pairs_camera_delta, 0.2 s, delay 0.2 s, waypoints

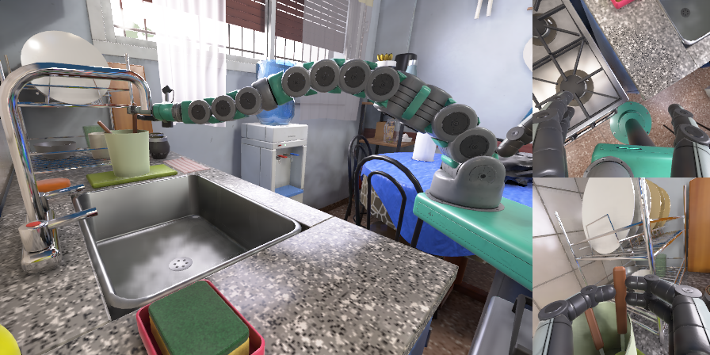R -428 -209 801, -99 -3 14, 14 -10 98, 11, tips 0 -16 129, 12 13 130, -12 12 131. L 319 -17 245, -37 90 25, -12 -31 94, 126, tips 0 75 145, 12 -74 147, -12 -74 147. Camera 384, 2 -96 -29

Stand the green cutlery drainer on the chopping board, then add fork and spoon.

R: position x=-1 y=+14 z=+5 rotation rx=+0.0 ry=+0.0 rz=-0.1 grip=-11 thumb thumb_x=+0 thumb_y=+4 thumb_z=-3 index index_x=+0 index_y=-3 index_z=-1 middle middle_x=+0 middle_y=-4 middle_z=-2 | L: position x=+0 y=+0 z=+0 rotation rx=-0.2 ry=+0.7 rz=-0.4
